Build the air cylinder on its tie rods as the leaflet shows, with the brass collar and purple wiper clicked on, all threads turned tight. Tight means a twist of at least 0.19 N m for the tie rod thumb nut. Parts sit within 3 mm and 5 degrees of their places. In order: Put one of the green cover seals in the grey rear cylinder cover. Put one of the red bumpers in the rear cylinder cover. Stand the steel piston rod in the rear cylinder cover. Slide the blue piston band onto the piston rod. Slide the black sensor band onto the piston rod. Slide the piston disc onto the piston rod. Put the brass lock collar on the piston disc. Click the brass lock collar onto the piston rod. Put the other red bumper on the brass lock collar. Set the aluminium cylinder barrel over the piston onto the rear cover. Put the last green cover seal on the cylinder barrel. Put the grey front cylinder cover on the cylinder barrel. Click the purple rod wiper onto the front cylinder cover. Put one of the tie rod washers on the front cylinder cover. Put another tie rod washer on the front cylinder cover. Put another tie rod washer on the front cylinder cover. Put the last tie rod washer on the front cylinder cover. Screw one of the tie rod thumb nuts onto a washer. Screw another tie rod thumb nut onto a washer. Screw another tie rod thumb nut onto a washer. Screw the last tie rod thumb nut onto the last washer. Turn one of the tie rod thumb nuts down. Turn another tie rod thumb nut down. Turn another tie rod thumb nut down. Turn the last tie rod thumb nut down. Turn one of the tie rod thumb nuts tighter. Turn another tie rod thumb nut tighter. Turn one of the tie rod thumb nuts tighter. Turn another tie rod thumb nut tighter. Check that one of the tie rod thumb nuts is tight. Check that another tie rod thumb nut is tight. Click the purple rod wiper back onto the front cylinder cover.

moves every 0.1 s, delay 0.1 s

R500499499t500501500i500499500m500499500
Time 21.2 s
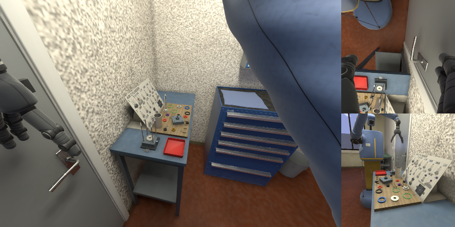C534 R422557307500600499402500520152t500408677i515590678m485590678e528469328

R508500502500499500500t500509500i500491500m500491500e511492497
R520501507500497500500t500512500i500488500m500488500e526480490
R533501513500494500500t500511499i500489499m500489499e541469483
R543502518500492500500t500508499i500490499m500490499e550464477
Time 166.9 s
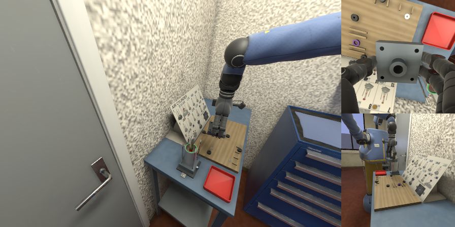C534 R560598371501600501461501408078t500450676i515550678m485550678e643481308

R456470480499506501500e479484505
R455472480499506501500e478484505
R453473479499506501500e476484506
R453477478499506500500e475486508
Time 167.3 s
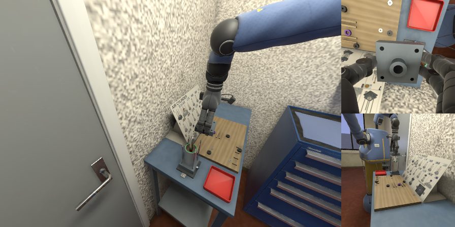C534 R541587363500600500453500412078t500450676i515550678m485550678e633473310

R455481479500506500500e475489509
R463492484500505501500e480496510
R474502489500503501500
R487504494
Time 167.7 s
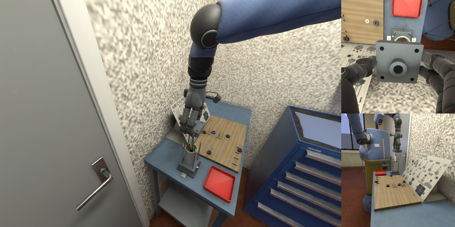C534 R527583357501600501447501415078t500450676i515550678m485550678e625469314

hold
hold
hold
hold
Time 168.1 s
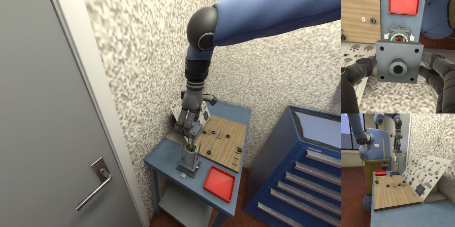C534 R525584356500600500447500415078t500450676i515550678m485550678e623470315

hold
R498498499
hold
hold
R499498499
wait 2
R504500495
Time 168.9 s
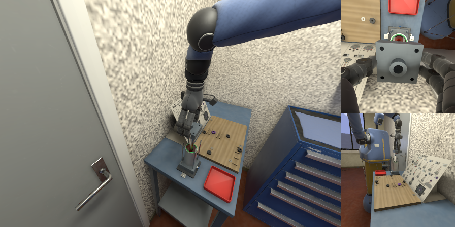C534 R525584356500600500447500415078t500450676i515550678m485550678e623470315

R510502492
R510505492
R506508495
R502511497
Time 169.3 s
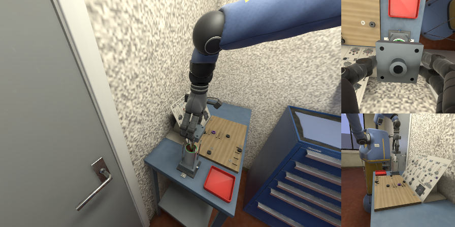C534 R529587354500600501447500415078t500450676i515550678m485550678e626472314

R499513499
R498515499e502510507
R498517499e502510508
R499516499500501500500e502510508
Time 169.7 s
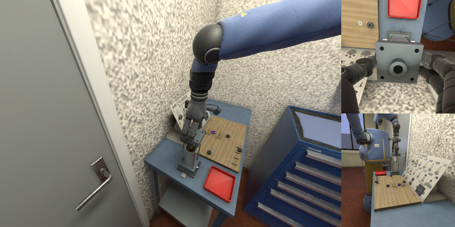C534 R529594353500600500447500415078t500450676i515550678m485550678e627475317

R499514499e503510507
R499511499e503509505
R499509498e503508504
R499509498e502508504
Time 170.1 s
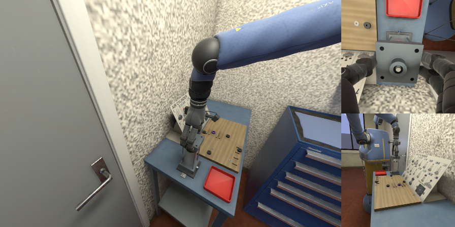C534 R529601353500600500446500416078t500450676i515550678m485550678e627480320

R498508499e502508505
R499504500e502505503
Re503502500
hold
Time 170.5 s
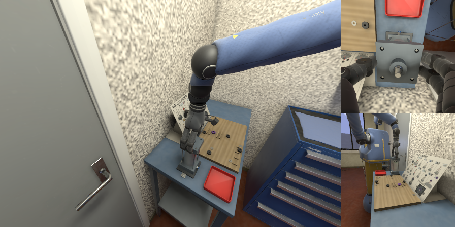C534 R529604353500600500446500416078t500450676i515550678m485550678e627481322

hold
hold
R498498499
hold
R498498499500499500500
